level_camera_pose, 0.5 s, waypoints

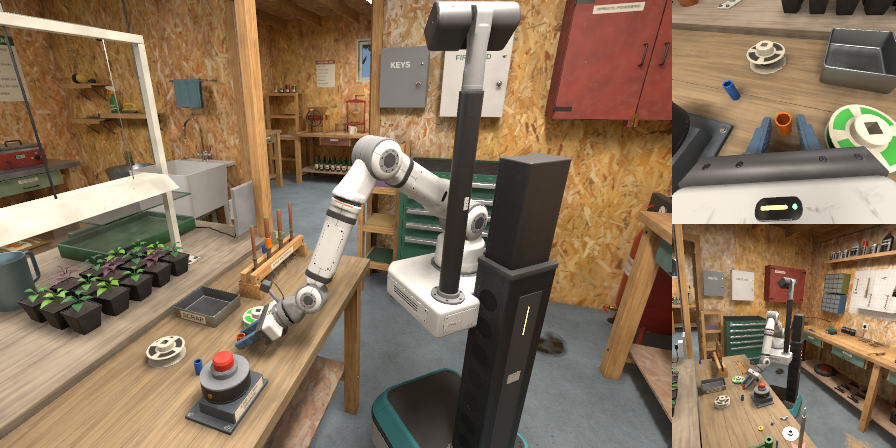R -248 595 742, -83 56 1, 1 0 100, 36. Base. Camera 1401, 0 35 94, 100 1 0
R438649435417556501501500600036 B500500500

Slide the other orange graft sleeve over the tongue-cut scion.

R437650435417556501500500600000
